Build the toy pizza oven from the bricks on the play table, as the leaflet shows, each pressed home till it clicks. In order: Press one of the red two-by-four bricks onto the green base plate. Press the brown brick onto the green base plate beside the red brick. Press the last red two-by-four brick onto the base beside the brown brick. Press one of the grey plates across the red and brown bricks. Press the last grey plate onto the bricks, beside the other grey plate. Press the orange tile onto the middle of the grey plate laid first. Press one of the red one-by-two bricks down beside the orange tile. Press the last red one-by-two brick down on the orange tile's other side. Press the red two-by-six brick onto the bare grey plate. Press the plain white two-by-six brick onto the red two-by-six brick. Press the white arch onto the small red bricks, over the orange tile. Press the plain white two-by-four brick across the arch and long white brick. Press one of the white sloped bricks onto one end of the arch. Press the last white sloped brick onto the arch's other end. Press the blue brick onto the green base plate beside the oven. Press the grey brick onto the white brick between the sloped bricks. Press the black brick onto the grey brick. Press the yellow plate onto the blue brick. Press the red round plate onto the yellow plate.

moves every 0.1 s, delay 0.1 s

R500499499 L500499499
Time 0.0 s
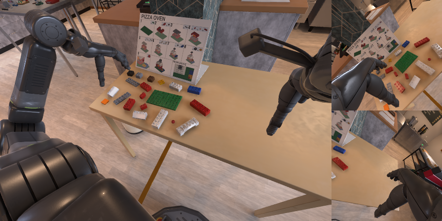C550 R559567301500600500565500576096t515488623i521606624m504606625r487607622l472604602e607524235 L449576362500600500435500424096t515512623i521394624m504394625r487393622l472396602e392578303 E540543

R500497499 L500496499
R500491498e498492498 L500491498e503498501
R500484498501500500500e496484496 L500484498501500500500e504493501
R500478498e495478494 L500478498e502485500
R500476497e494476494 L500475497e501480501
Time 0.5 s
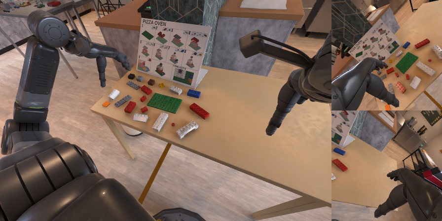C548 R561567304500600500565500576096t515488623i521606624m504606625r487607622l472604602e608525236 L451576365500600501435501424096t515512623i521394624m504394625r487393622l472396602e396581307 E540543

R500471498e493473494 L500471499e501476503
R500473499e494474495 L500472499e500477502
R500476499e494476496 L501475499500500499500e500478500
R500479499e495478496 L501479499e500480498
R501479499e495478496 L501479499e500480498
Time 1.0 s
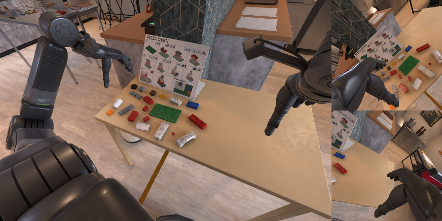C546 R565567308500600500565500576096t515488623i521606624m504606625r487607622l472604602e610526238 L455576370501600500435501424096t515512623i521394624m504394625r487393622l472396602e400583313 E540543

R501477499e495477496 L501477499e500478500
R501479499e496479497 L501478500e500479500
R501481500e496479498 L500480500e500480500
R501482500e496480498 L501481499e501482500
R501482500e497482499 L501481499500500501500e501482500
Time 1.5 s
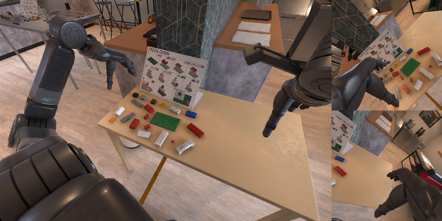C544 R569568312500600500565500576096t515488623i521606624m504606625r487607622l472604602e611525239 L459577374501600500435501424096t515512623i521394624m504394625r487393622l472396602e404583316 E540543

R501480499e497480499 L501479500e501480500
R501479499500500500500e497478499 L501479500e502480500
R502481499e497479499 L501480499e502483499
R501485500e498481500 L501484499e503486498
R501491500e499488501 L501490499e503492499
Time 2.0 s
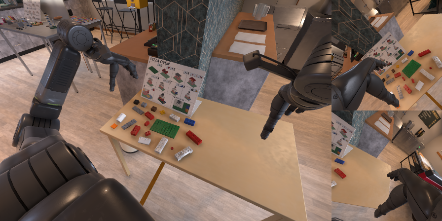C543 R571570315500600500565500576096t515488623i521606624m504606625r487607622l472604602e612528240 L461579376500600500435500424096t515512623i521394624m504394625r487393622l472396602e407585319 E540543

Le503498500
L501499499
hold
hold
hold
B503501503
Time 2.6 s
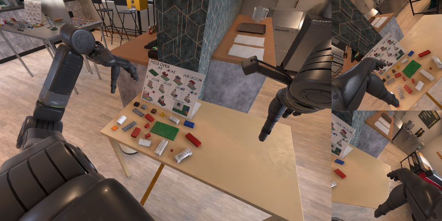C543 R571572315500600500565500576096t515488623i521606624m504606625r487607622l472604602e613527241 L462581377500600500435500424096t515512623i521394624m504394625r487393622l472396602e408586319 E540543

B509504509
B517509518
B524513526
L501502504499500500500 B532517534
B539520541
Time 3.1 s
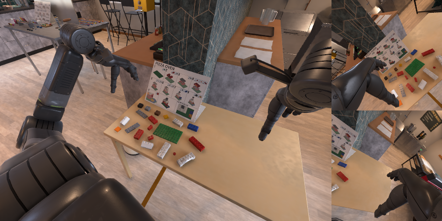C543 R571571316500600500565500576096t515488623i521606624m504606625r487607622l472604602e613528246 L462580378500600501435501424096t515512623i521394624m504394625r487393622l472396602e408586321 E540543

B545524548
L502499501 B548526553
B552529557
B556531561
B559533564
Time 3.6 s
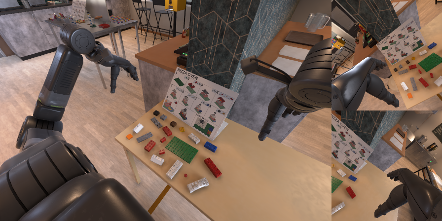C543 R571572316500600500565500576096t515488623i521606624m504606625r487607622l472604602e612527241 L461581377500600500435500424096t515512623i521394624m504394625r487393622l472396602e408586319 E540543

B559533565
B560534566
B558532564
B557531562
B554530559
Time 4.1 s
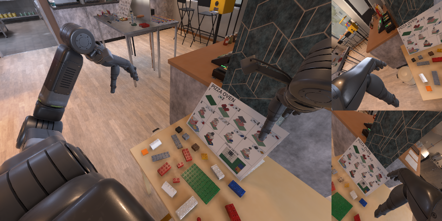C543 R571572316500600500565500576096t515488623i521606624m504606625r487607622l472604602e612527240 L461581377500600500435500424096t515512623i521394624m504394625r487393622l472396602e408586318 E540543

B550528555
B545525549
B540521543
R500498496 B534518537
B528515531
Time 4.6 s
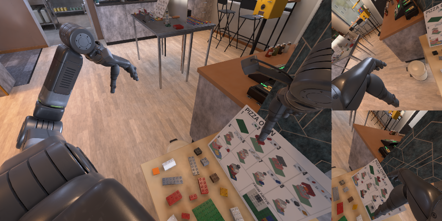C543 R571572315500600500565500576096t515488623i521606624m504606625r487607622l472604602e612527239 L461581376500600500435500424096t515512623i521394624m504394625r487393622l472396602e408586318 E540543

B520510522
B513506513
hold
hold
hold
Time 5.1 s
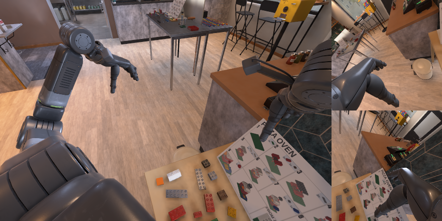C543 R571572315500600500565500576096t515488623i521606624m504606625r487607622l472604602e613527239 L462581376500600500435500424096t515512623i521394624m504394625r487393622l472396602e408586318 E540543

hold
hold
hold
hold
hold
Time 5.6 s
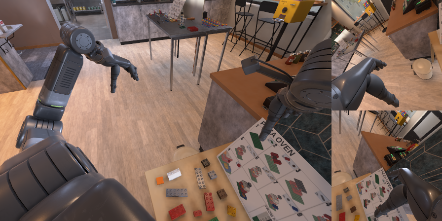C543 R571572315500600500565500576096t515488623i521606624m504606625r487607622l472604602e612527241 L462581377500600500435500424096t515512623i521394624m504394625r487393622l472396602e408586319 E540543

hold
hold
Ri499500500m500493500r500499500
Ri497500500m500467494r500480501l501492504
Ri495500500m501444473r501448487l503463506
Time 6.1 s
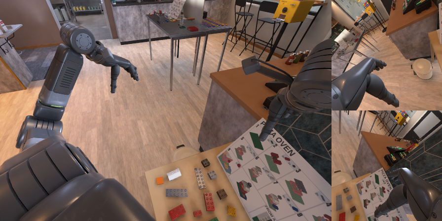C543 R571572315500600500565500576096t515488623i521606624m504605625r487606622l472604602e613527241 L462580377500600500435500424096t515512623i521394624m504394625r487393622l472396602e408586319 E540543

Ri495500500m502449457r502437457l507439486
Rm501472460r502458447l506446460
Rm501492478r502486460l505473455
Rm501498492r501499487l501496473
Rm500499495r500500498l500500491
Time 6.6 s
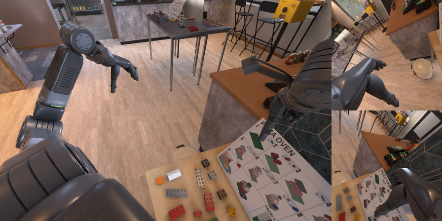C543 R571572315500600500565500576072t515488623i515605624m506544580r490540571l479538572e613527241 L462581377500600500435500424096t515512623i521394624m504394625r487393622l472396602e408586319 E540543

Rm500500496r500500498
Rl500500498
hold
Rr500500498l500500498
Rr500500499l500500498
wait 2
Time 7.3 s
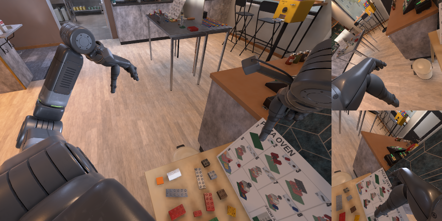C543 R571572315500600500565500576072t515488623i515605624m506544575r490540566l478539560e613527241 L462580377500600500435500424096t515512623i521394624m504394625r487393622l472396602e408586319 E540543

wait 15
R501504498499504510500t500501500i500496501
R502509498497509520500t500506502i500488502
R504511496496513528500t500512501i500483497
R505510495496515532500t500514501i500486495
R507508493496517534500t500511498i500489488
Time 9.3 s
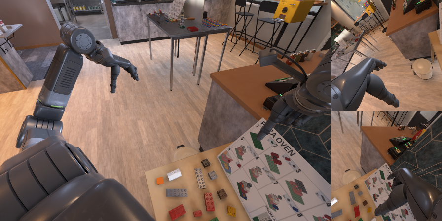C543 R571575314469595498571525565056t515496625i515590624m506544575r490540566l478539560e618537236 L462581377500600500435500424096t515512623i521394624m504394625r487393622l472396602e408586319 E540543

R509505492495518535500t500509493i501489485
R511501490495519535500t500511486i501489488
R512498489495520534500t500511484i501492494
R513494487495521534500t501511488i501498499
R513491485494521534500t499502500i500497500
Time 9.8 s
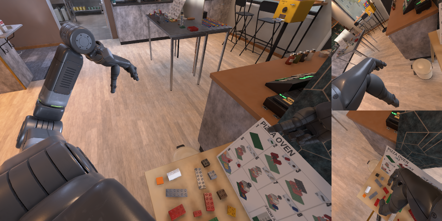C543 R573576311423563510561568540031t516513612i516574607m506544575r490540566l478539560e625550225 L462580377500600500435500424096t515512623i521394624m504394625r487393622l472396602e408586319 E540543

R511488485494520534500t500509500i502489497m500500497r500500498l501501498
R508486486493520533500t500503498i500499500m500500499r499500500l501500500
R503485487492519534500t501510494i501494498m500500499r500500499l500500499
R498484490492518535500t502517492i502488495m500500497r500500497l500500498
R492485495491517535500t500498500i499503501m500500501r500500501l500500501e501514477
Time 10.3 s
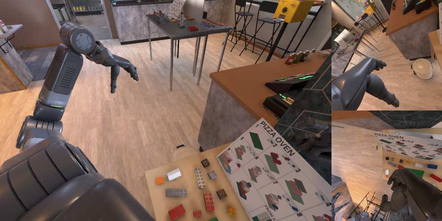C543 R577567306409511539517598514018t516523606i517569607m506544573r490540565l479539559e628561208 L462580377500600500435500424096t515512623i521394624m504394625r487393622l472396602e408586319 E540543

R489486499490515535500t500493502
R487489504489514536500m500500502r500500502
R486492508488513536500m500500501
R487496512487512535500
R489500515486511535500i500501500
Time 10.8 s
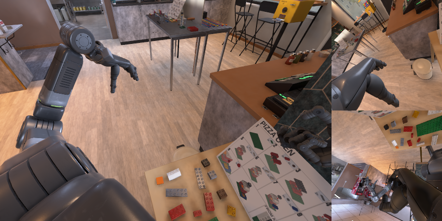C543 R572559308433467566454589498021t516522606i517571607m506544574r490540566l479539560e628570201 L461580377500600500435500424096t515512623i521394624m504394625r487393622l472396602e408586319 E540543

R490505517485511535500
R492510518483511534500
R493516518482511533500
R494521518482512533500
R494527518480512533500
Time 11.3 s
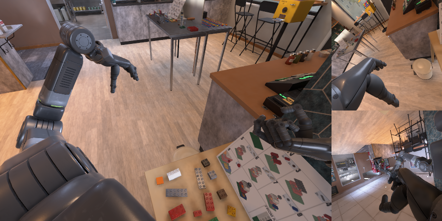C543 R568563318475460588409542493022t516522606i517572608m506544574r490540566l479539560e624582204 L461580377500600500435500424096t515512623i521394624m504394625r487393622l472396602e408586319 E540543

R493532517479511532500
R492538515478511531500
R491544513476512530500
R487549509475512529500
R484553505474512527500
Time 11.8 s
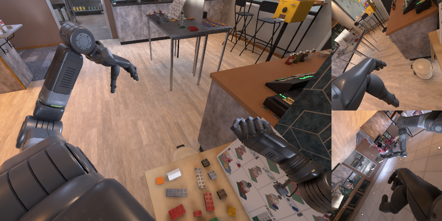C543 R565586328514501599403479513022t516522606i517572608m506544574r490540566l479539560e616595209 L462580377500600500435500424096t515512623i521394624m504394625r487393622l472396602e408586319 E540543

R481555500474511525500
R479555496475511523500
R476555491474510521500
R474553486474509519500
R472550482475509517500
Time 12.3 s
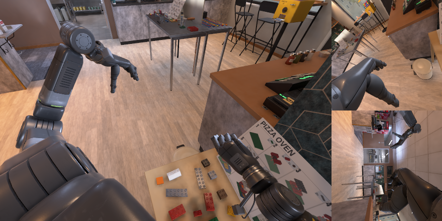C543 R555615327521549585423455545022t516522606i517572608m506544574r490540566l479539560e610604212 L462580377500600500435500424096t515512623i521394624m504394625r487393622l472396602e408586319 E540543

R470548480476509515500
R469546476477508513500
R468544473476507512500
R467541470476507511500
R467538468477506510500
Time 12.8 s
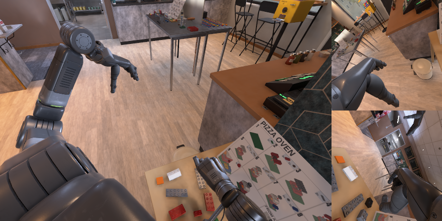C543 R536645313512587547446466577022t516522606i517572608m506544574r490540566l479539560e596616214 L462580377500600500435500424096t515512623i521394624m504394625r487393622l472396602e408586319 E540543

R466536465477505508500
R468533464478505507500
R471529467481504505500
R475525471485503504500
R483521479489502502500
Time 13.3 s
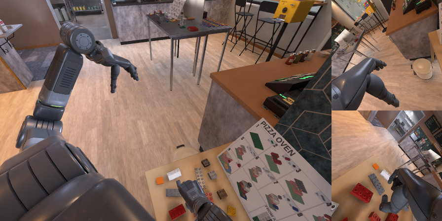C543 R518664293502600510456492590022t516522606i517572608m506544574r490540566l479539560e584624212 L462580377500600500435500424096t515512623i521394624m504394625r487393622l472396602e408586319 E540543

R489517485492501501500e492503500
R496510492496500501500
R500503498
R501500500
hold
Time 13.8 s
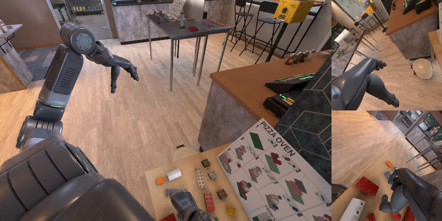C543 R514670287500600500458500591022t516522606i517572608m506544574r490540566l479539560e582625211 L462581377500600500435500424096t515512623i521394624m504394625r487393622l472396602e409586319 E540543

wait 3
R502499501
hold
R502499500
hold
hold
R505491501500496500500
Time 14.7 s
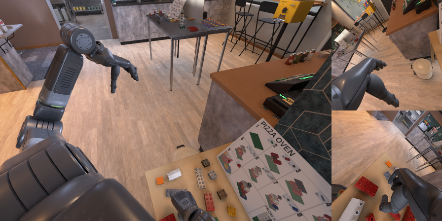C543 R514670288500600500458500591022t516522606i517572608m506544574r490540566l479539560e583625212 L462581377500600500435500424096t515512623i521394624m504394625r487393622l472396602e408586319 E540543

R510483502500491500500
R517483504500484500500
R524488506499478500500
R528492508499474500500
R530495508500472500500
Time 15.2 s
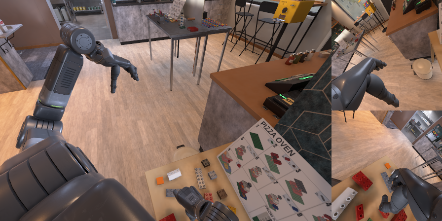C543 R521664289500600500439500579022t516522606i517572608m506544574r490540566l479539560e594617217 L462581377500600500435500424096t515512623i521394624m504394625r487393622l472396602e409586319 E540543

R531498508500471500500
R532500509499471500500
R532502509499471501500
R530503508499472501500
R527506507500473500500
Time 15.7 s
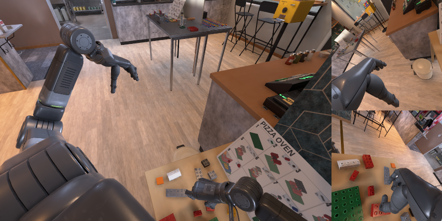C543 R538663294500600500405501533022t516522606i517572608m506544574r490540566l479539560e607598229 L462581377500600500435500424096t515512623i521394624m504394625r487393622l472396602e408586319 E540543

R523509506500476500500
R517513504500483501500
R510515502500490501500
R504510500
hold
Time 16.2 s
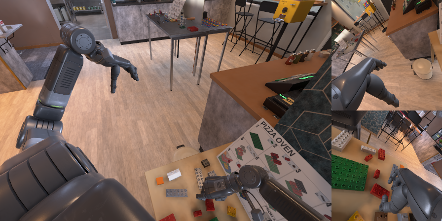C543 R547669297499600499400499502022t516522606i517572608m506544574r490540566l479539560e604599234 L462581377500600500435500424096t515512623i521394624m504394625r487393622l472396602e408586319 E540543

hold
hold
R501500499
R501501499t500503500i500497500
R500505500500500499500t501505500i501495500
R499510500501500499500
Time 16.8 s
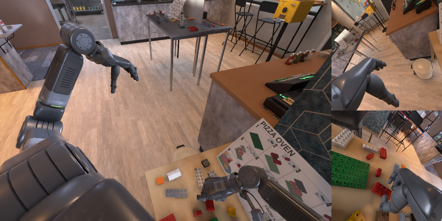C543 R548670297500600500400500501020t516523606i517571608m506544574r490540566l479539560e604599234 L462581377500600500435500424096t515512623i521394624m504394625r487393622l472396602e408586319 E540543

R499511500i501495500
R500509499i500495500
Rt500501500i500495500
R501501499t500502500i500495500
Rt500503500i500495500
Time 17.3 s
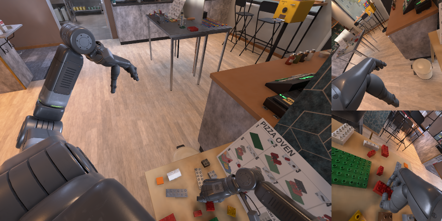C543 R547675297501600500400501501011t517527606i518563608m506544574r490540566l479539560e602601234 L462581377500600500435500424096t515512623i521394624m504394625r487393622l472396602e408586319 E540543

Rt500504500i500495500
Rt500499500i500500501
Rt500502499i500498499m500500499r500500499l500500499
Rt501504498i501497498m500500497r500500497l501500497
R501500499
R500496499i501496498m500500497r500500497l501501497
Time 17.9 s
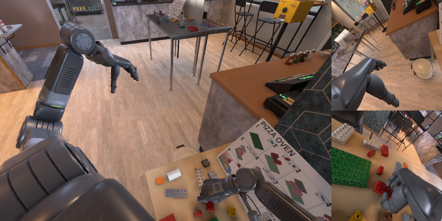C543 R547675297501600500400501501009t517529607i518561608m506544573r490540565l479539559e602601234 L462581377500600500435500424096t515512623i521394624m504394625r487393622l472396602e408586319 E540543

R500492499m500500497r500500497l501500497
R500485500t500501499i500496499m500500497
R501482500i500497499m500500497r500501498l500501498
R501487499
R500494499
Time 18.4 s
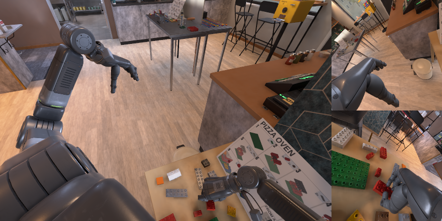C543 R547670297501600500400501501008t518530607i518561608m506544568r490540561l479539555e604599234 L462581377500600500435500424096t515512623i521394624m504394625r487393622l472396602e408586319 E540543

Rm500500501
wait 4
R500500499
hold
hold
hold
R500493496500505500500
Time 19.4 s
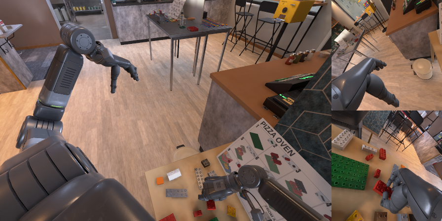C543 R547669297501600500400501501008t518530607i518562608m506544568r490541560l479540554e604599234 L462581377500600500435500424096t515512623i521394624m504394625r487393622l472396602e408586319 E540543

R500488492500512500500
R502487488500519500500
R501491485500523501500
R500493483500527501500
R500496482501529501500
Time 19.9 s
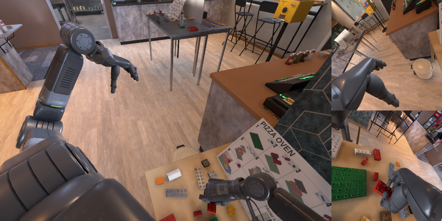C543 R547664291500600500405500531008t518530607i518562608m506544568r490541560l479540554e611598221 L462581377500600500435500424096t515512623i521394624m504394625r487393622l472396602e408586319 E540543

R500498482501529501500
R500499482500529501500
R500501482500530500500t499502498i501496498
R500503483500530500500m500500499r500501499
R500506484500528500500i501495498m500501498
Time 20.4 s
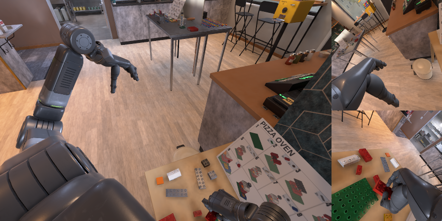C543 R547663283500600501431500572008t518530607i518562608m506544568r490541560l479540554e612603206 L462581377500600500435500424096t515512623i521394624m504394625r487393622l472396602e408586319 E540543

R501509486501524500500r500501498l500501499
R501513491501516500500m500501498
R502515495500509500500t499502499
R501510498t499501499i501496498
Rm500499501r500500501l500499501
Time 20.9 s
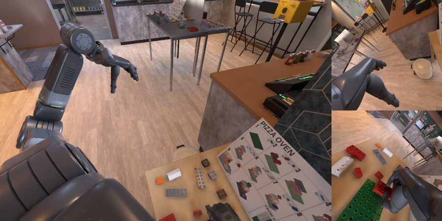C543 R547669277500600501461499592009t517530607i518562608m506545565r490542558l479541553e604612193 L462581377500600500435500424096t515512623i521394624m504394625r487393622l472396602e408586320 E540543

R501500500m500499502
Rr500500502
hold
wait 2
R502499501
hold
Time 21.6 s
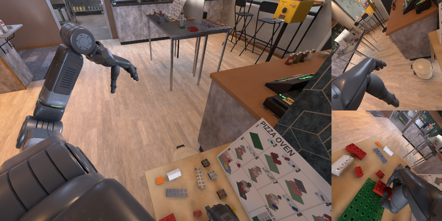C543 R547670277500600501461499592008t517530607i518561608m506544567r490542560l478540554e603612192 L462581377500600500435500424096t515512623i521394624m504394625r487393622l472396602e408586319 E540543

hold
hold
R501502500501503500500
R501505500502505500500
R500505500
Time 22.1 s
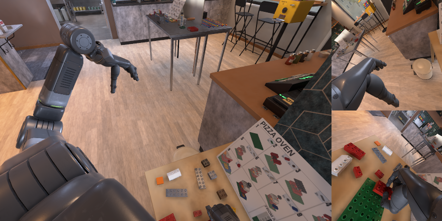C543 R547671277500600502464498593008t517530607i518561608m506544567r490542560l478540554e603613192 L462581377500600500435500424096t515512623i521394624m504394625r487393622l472396602e408586319 E540543

R501504500
R501503500
R501503500
R500502500
hold
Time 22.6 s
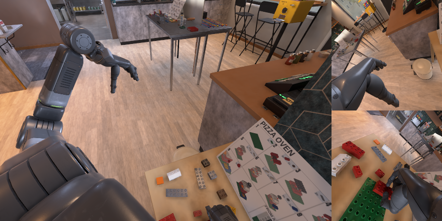C543 R547672278501600503465497594008t517530606i518561608m506544567r490542560l478540554e601614191 L462581377500600500435500424096t515512623i521394624m504394625r487393622l472396602e408586319 E540543

hold
R501507499
R501512497499500500500t500502499i500495498r499500499
R502515496498500500500t501503499m500500499
R502518495497500500500r500500498l500501499
R502518495495501499500m500501498
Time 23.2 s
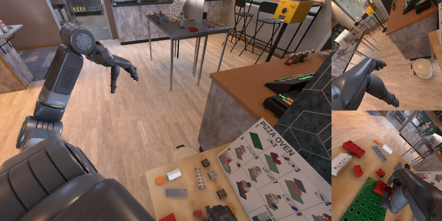C543 R547674278500600503465497594008t517530605i518562607m506544567r490542560l478540554e601614191 L462581377501600500435500424096t515512623i521394624m504394625r487393622l472396602e409586320 E540543

R502520495494501498500l501501499
R502520495498500499500r500501499l501500499e498502499
R502519494503500501500e498501490
R502519494500500500500
R502518496495500498500
